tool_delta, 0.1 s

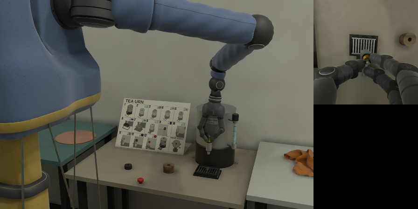R 256 595 1619, -10 99 -5, -93 -7 36, 1, tips 0 -12 176, 15 17 178, -15 5 176. Base. Camera 779, 0 26 97, 100 1 0

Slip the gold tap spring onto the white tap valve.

R500500505500500500499t500505498i500490496m500500500 B500500500
